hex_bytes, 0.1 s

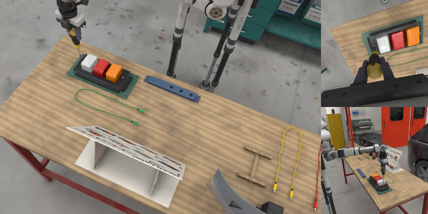R -301 883 870, 0 100 0, 90 0 -44, 31. Base. Camera 1106, 7 86 51, 100 -8 0

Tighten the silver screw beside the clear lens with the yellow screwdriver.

800800800800800800CE2800800800
